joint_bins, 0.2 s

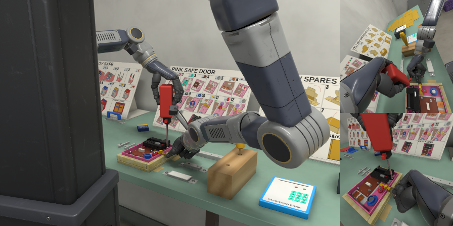R joints 64 23 -109 77 10 -18 71, 474 -9 28, 9 66 -74, 99 -14 0, 0, tips 21 44 81, 17 47 124, 6 44 75, -10 40 66, -22 39 60. L joints 22 61 -71 65 89 -72 -51, 521 12 201, -10 -4 -99, -9 100 -3, 35, tips 15 -22 124, 21 -72 126, 3 -72 126, -12 -61 120, -28 -84 110. Torso joints 705. Base. Camera -414 -250 428, 93 25 -27, 26 -97 -1

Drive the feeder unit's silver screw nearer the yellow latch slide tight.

128 128 128 128 128 128 128 0 128 128 128 128 128 128 128 128 128 128 128 128 128 128 128 128 128 128 128 128 128 128 55 128 128 128 128 128 128 128 128 128 128 128 128 128 128 128 128 128 128 128
